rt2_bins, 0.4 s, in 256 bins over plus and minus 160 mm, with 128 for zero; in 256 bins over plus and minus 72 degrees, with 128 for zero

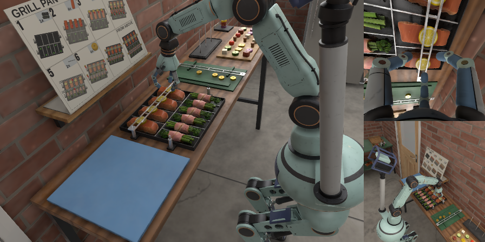R 536 -103 90, 17 -1 -99, 88 -45 15, 57, tips 0 -36 146, 32 18 146, -31 18 147. Base. Camera 47 810 692, 34 -71 -62, -93 -36 -10

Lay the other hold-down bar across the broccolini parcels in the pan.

0 101 49 133 133 134 88 152 128 128 128 128 128 128 128 128 128 128 128 128
